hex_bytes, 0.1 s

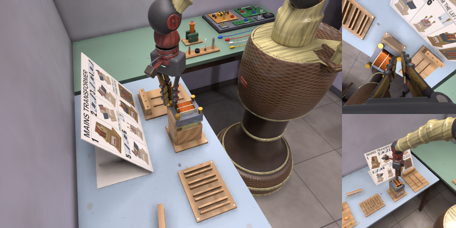R -27 498 529, 0 100 1, -85 -1 52, 13. Base. Camera 680, -4 73 68, 100 6 0

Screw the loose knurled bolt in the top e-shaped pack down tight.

8007FB7FF8097EE87EC96800800800
